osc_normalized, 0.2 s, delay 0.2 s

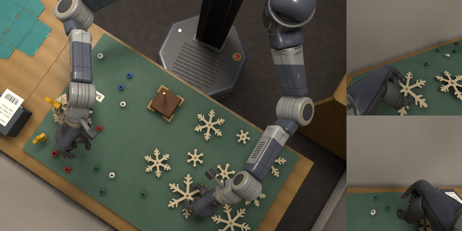R 706 -176 171, 26 34 -91, 84 -54 4, 19, tips 15 23 124, 15 71 126, 6 44 74, -10 40 66, -21 39 60. L 682 211 76, -1 -43 -90, -99 13 -4, 25, tips 15 -19 125, 15 -74 125, 6 -44 74, -10 -40 66, -21 -39 60. Base. Camera 582 96 1173, -11 -5 -99, -44 90 0

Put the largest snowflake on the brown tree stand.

[0.142, -0.065, -0.178, 0.002, 0.003, -0.172, 0.61, 0.000, 0.000, 0.000, 0.000, 0.000, 0.000, 0.000, 0.000, 0.000, 0.000, 0.000, 0.000, 0.000, 0.000, 0.000, 0.000, 0.000, 0.000, 0.000, 0.000, 0.000, 0.48, 0.000, 0.000, 0.000, 0.000, 0.000, 0.000, 0.000, 0.000, 0.000, 0.000, 0.000, 0.000, 0.000, 0.000, 0.000, 0.000, 0.000, 0.000]
